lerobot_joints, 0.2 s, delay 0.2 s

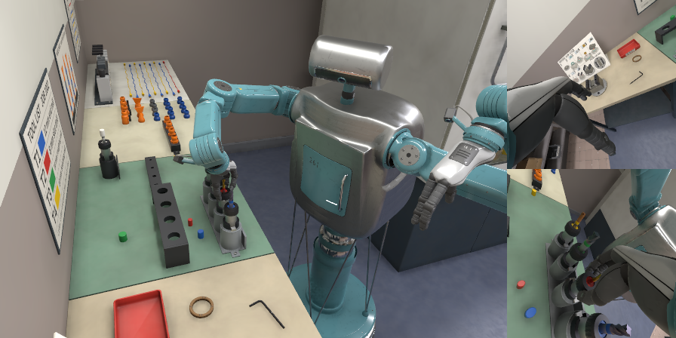R joints 116 8 -106 66 129 -116 -146, 474 -99 985, -1 0 -100, -91 -42 0, 37, tips 15 21 125, 24 73 126, 6 72 126. L joints 37 90 33 120 102 -109 32, 338 412 1181, 0 0 -100, -100 0 0, 96, tips 15 12 123, 21 -106 124, 4 -106 125. Torso joints 234. Base. Camera 980 618 1604, -56 -65 -52, -77 63 4
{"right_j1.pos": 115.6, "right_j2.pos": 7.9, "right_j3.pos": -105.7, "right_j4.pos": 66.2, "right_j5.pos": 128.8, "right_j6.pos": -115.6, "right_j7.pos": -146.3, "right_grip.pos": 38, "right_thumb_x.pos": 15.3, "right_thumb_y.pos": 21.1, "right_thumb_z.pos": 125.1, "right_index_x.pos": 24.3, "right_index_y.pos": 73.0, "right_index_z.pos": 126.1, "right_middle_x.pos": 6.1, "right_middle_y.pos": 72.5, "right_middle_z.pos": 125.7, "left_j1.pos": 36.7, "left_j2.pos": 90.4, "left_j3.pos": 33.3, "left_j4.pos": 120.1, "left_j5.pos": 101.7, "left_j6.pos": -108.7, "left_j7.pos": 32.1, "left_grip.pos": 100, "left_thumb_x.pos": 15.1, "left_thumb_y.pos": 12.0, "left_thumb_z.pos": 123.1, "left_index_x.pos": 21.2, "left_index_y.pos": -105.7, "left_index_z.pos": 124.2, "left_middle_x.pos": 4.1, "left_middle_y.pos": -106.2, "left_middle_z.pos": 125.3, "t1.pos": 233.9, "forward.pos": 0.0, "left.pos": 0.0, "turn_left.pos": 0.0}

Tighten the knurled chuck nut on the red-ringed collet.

{"right_j1.pos": 115.9, "right_j2.pos": 12.1, "right_j3.pos": -106.9, "right_j4.pos": 65.8, "right_j5.pos": 136.9, "right_j6.pos": -108.6, "right_j7.pos": -129.4, "right_grip.pos": 20, "right_thumb_x.pos": 17.2, "right_thumb_y.pos": 46.1, "right_thumb_z.pos": 117.9, "right_index_x.pos": 22.0, "right_index_y.pos": 59.4, "right_index_z.pos": 122.7, "right_middle_x.pos": 6.1, "right_middle_y.pos": 61.4, "right_middle_z.pos": 121.3, "left_j1.pos": 36.7, "left_j2.pos": 90.5, "left_j3.pos": 33.3, "left_j4.pos": 120.1, "left_j5.pos": 101.8, "left_j6.pos": -108.6, "left_j7.pos": 32.2, "left_grip.pos": 100, "left_thumb_x.pos": 15.1, "left_thumb_y.pos": 12.0, "left_thumb_z.pos": 123.1, "left_index_x.pos": 21.2, "left_index_y.pos": -105.7, "left_index_z.pos": 124.2, "left_middle_x.pos": 4.1, "left_middle_y.pos": -106.2, "left_middle_z.pos": 125.3, "t1.pos": 233.8, "forward.pos": 0.0, "left.pos": 0.0, "turn_left.pos": 0.0}
